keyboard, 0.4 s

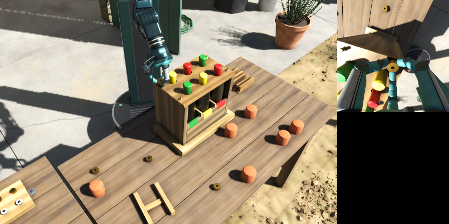R -33 742 896, 1 100 0, -51 0 86, 23, tips 0 -20 152, 17 10 152, -18 10 151. Base. Camera 1037, 0 72 70, 100 0 0

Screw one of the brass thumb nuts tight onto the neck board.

> q30 z2 thumb 0 -2 1 index 4 1 1 middle -3 2 1
